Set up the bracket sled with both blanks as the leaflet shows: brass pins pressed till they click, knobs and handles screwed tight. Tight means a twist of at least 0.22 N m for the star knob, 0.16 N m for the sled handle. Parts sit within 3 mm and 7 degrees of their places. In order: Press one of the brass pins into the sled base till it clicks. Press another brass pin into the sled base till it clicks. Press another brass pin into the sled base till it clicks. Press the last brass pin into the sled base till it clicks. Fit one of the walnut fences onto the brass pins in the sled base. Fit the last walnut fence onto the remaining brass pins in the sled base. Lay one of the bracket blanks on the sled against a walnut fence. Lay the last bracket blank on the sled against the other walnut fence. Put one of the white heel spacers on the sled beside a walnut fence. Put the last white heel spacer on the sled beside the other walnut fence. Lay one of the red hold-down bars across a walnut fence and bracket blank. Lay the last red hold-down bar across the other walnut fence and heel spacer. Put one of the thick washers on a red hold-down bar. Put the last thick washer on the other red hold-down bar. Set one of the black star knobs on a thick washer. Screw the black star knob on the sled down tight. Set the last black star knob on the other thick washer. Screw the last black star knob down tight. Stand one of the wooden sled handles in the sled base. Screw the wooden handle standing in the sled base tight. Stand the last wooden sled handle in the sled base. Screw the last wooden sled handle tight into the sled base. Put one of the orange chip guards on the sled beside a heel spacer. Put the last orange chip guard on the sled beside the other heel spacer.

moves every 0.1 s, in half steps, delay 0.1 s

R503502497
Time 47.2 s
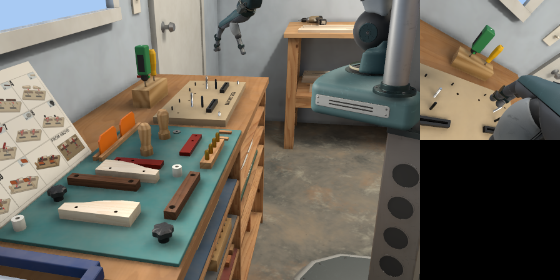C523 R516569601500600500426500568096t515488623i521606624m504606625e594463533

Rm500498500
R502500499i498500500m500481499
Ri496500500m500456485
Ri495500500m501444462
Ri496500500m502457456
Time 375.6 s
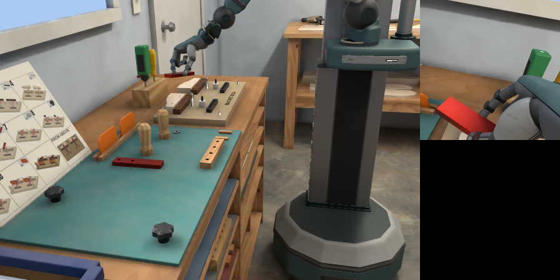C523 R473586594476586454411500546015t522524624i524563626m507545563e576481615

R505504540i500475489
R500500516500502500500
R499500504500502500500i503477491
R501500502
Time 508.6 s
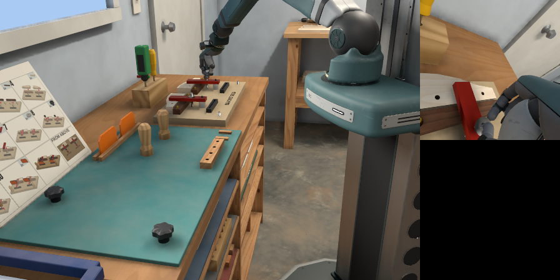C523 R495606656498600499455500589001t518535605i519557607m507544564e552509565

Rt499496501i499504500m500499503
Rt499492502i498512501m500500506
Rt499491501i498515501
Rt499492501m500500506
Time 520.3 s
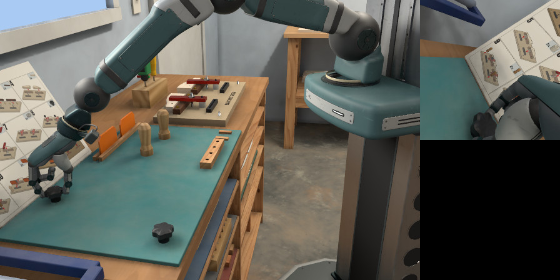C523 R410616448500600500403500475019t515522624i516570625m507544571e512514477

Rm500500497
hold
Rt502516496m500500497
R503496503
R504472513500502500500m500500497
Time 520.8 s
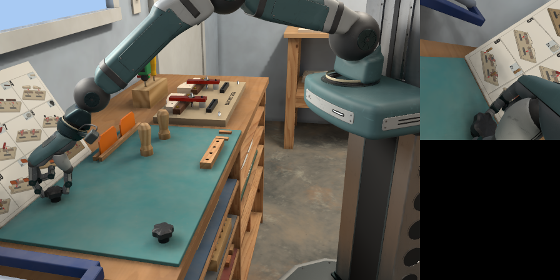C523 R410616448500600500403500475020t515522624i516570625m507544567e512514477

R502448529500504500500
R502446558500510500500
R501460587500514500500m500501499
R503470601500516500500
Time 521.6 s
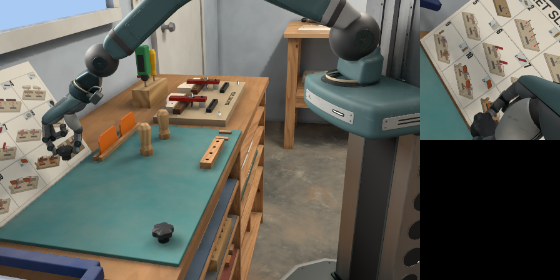C523 R411601475499600500400499491020t515522624i515570625m507545563e517500490

R518482609500516500500
R523484610500516500500
R526488609500516500500
R529488610500516500500
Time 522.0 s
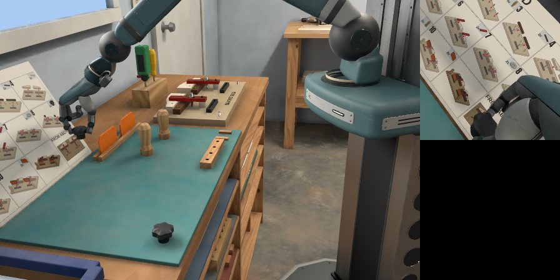C523 R413598495499600500400499502020t515522624i515570625m507545563e520495499

R533490609500516500500
R538494612500516500500
R541496611500516500500
R545498608500516500500
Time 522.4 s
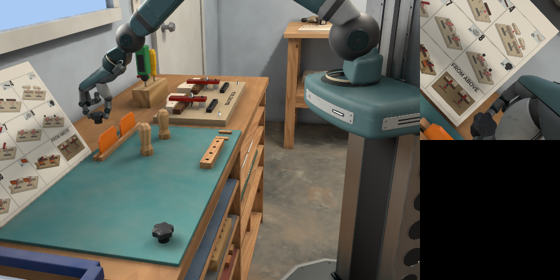C523 R420595517499600500401499515020t515522624i515570625m507545563e525490508

R549500609500518500500
R553500608500518500500
R556500605500516500500
R560500604500516500500
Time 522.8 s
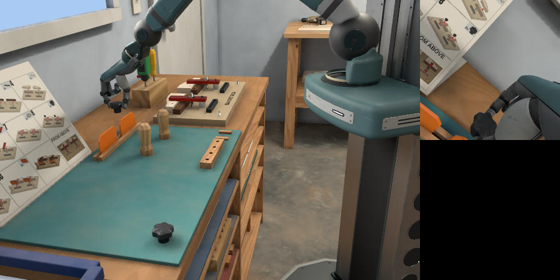C523 R429595538499600500404499528020t515522624i515570625m507545563e529487516

R564500601500518500500
R567500600500518500500
R571500598500518500500
R576502593500518500500
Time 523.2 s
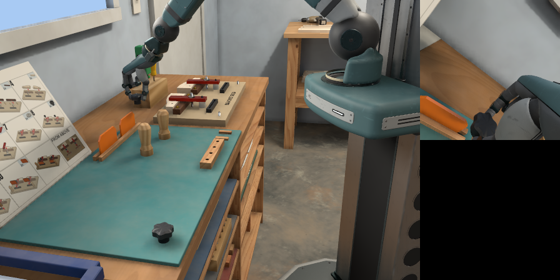C523 R442595560499600501410499543020t515522624i515570625m507545563e535485523

R577502589500518500500
R580502586500518500500
R582504579500518500500
R585504574501518502500
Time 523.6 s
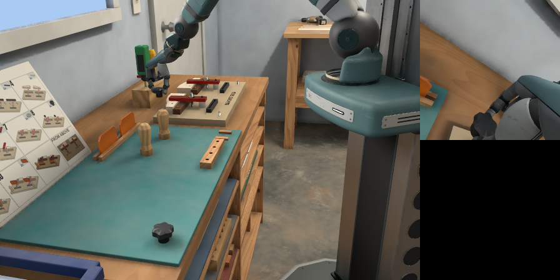C523 R456596576499600500416499554020t515522624i515570625m507545563e541482529

R587504573501518502500
R583504566500516500500
R574504556500514500500
R562502545500512500500
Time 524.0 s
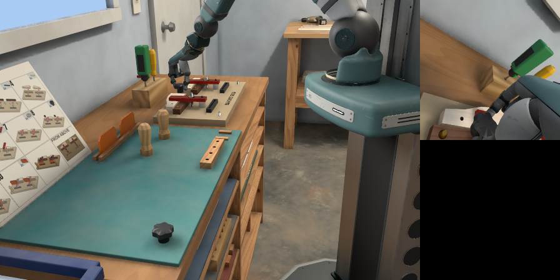C523 R474597592499600501425498566020t515522624i515570625m507545563e547480534

R551502535500508500500
R533502522500504500500
hold
R512500507
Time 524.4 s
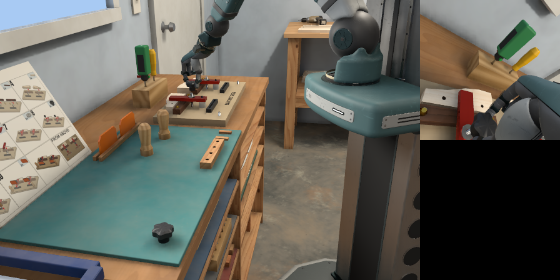C523 R483597598499600501430498571020t515522624i515570625m507545563e551479536

hold
R510500506
hold
R508502506
R506500507
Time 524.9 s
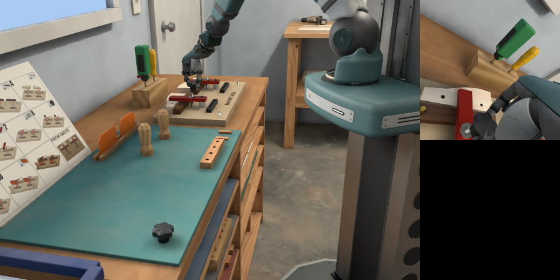C523 R483597598499600501430499572020t515522624i515570625m507545563e551479536

R508500506
hold
hold
hold
R504506501
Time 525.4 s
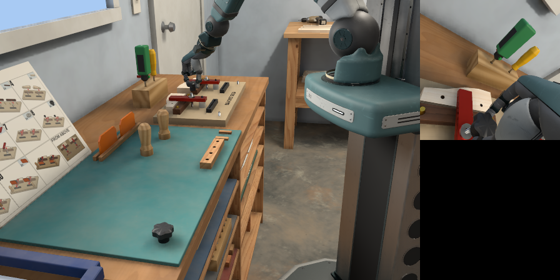C523 R483597598499600501430499572020t515522624i515570625m507545563e551480536

R499510498498500501500
hold
hold
hold
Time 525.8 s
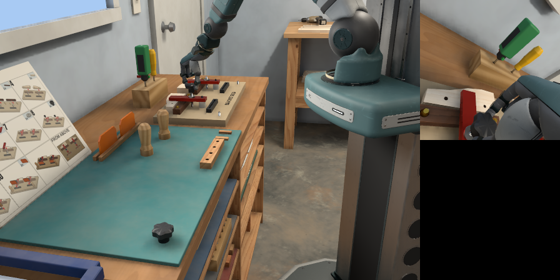C523 R481599598499600500430499571020t515522624i515570625m507545563e550480537

hold
R507506504
R507510504498500501500
hold
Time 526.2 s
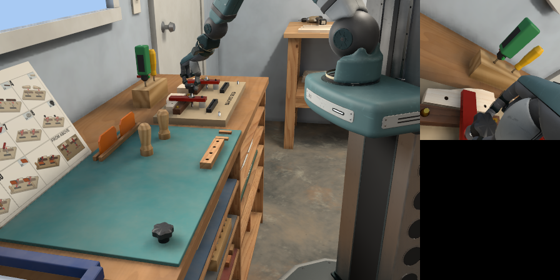C523 R481599597499600500430499572020t515522624i515570625m507545563e550481537

R508502506
hold
R509500504
R509500502
R509500502
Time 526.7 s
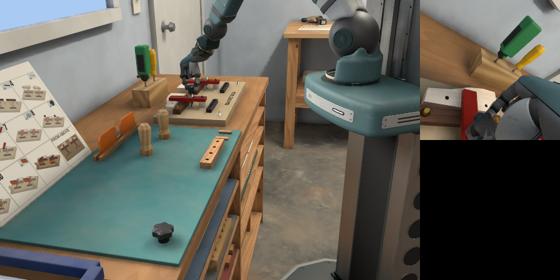C523 R481600598499600500430500572020t515522624i515570625m507545563e549481537

hold
R511500503
hold
R512500505
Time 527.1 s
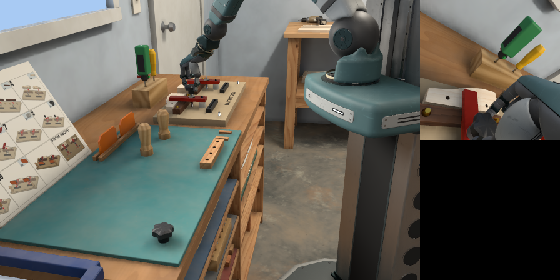C523 R481600597499600500430500572020t515523624i515570625m507545563e549481537

hold
R512500505
R510500506
R508502506
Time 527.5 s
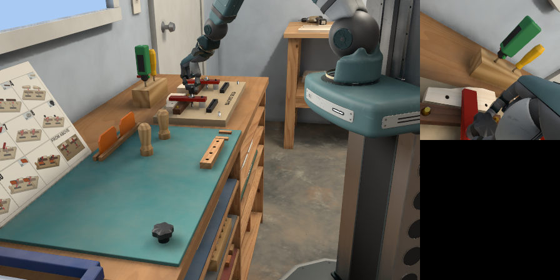C523 R482600597499600500430500572020t515523624i515570625m507545563e549481537

hold
R505500505
R507500504
hold
